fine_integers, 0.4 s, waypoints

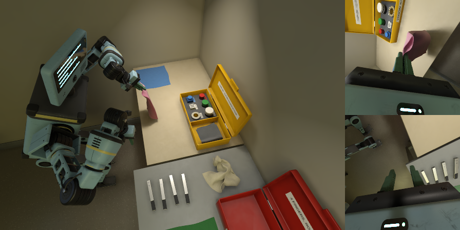R 420 -321 1003, -1 1 -100, 96 -27 -1, 40. L 550 -21 1051, 63 1 -78, -78 -1 -63, 2. Base. Camera 559 -802 1793, 12 59 -80, 97 -23 -3
41966,-32131,100253,-24932,-18934,9,3983,54989,-2101,105137,-18423,18139,-6390,219,0,0,0

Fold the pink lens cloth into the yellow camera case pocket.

41976,-32130,100233,-24929,-18933,12,3983,55457,-1815,111000,-18492,18212,-6304,0,4,-6,0
